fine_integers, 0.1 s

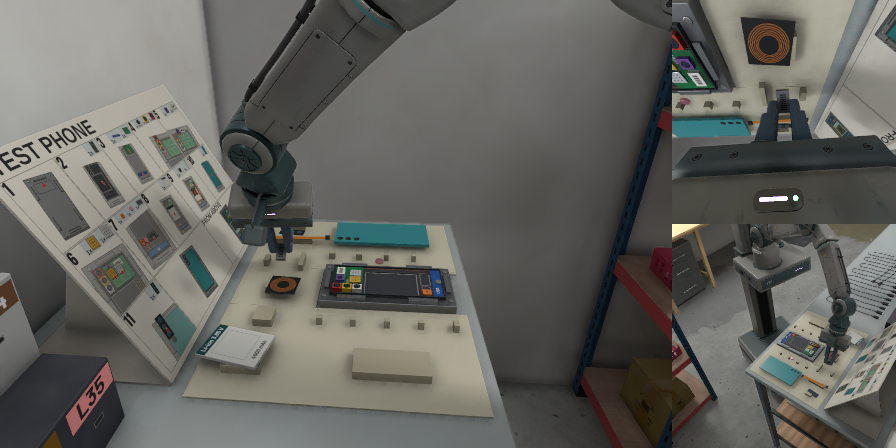R 729 -145 50, 17 -43 -89, 92 40 -1, 14. Camera 391 393 390, 37 -82 -44, -91 -41 -1
72942,-14495,4981,14884,22797,-3776,1378

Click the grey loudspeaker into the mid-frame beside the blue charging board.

68097,-15641,5365,15708,23492,-3002,701
